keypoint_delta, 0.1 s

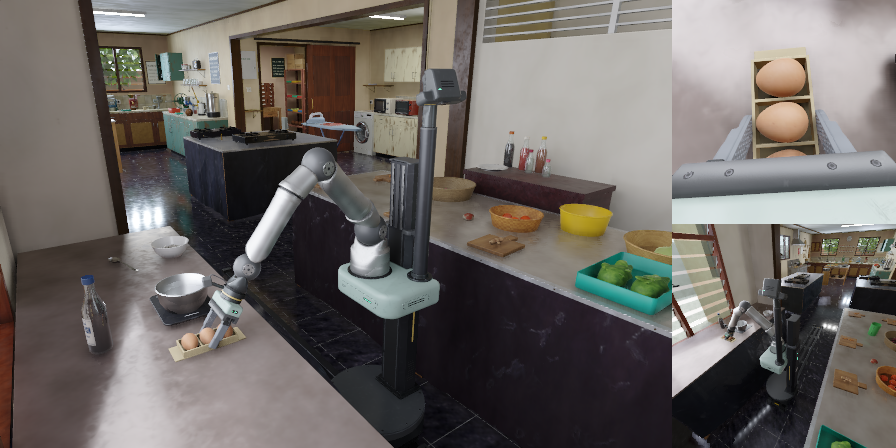R -360 692 1063, -48 82 -33, -56 0 83, 69. Base. Camera 712, 0 32 95, 100 0 0

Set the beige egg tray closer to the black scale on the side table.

R500501500498500504503500497 B500500500
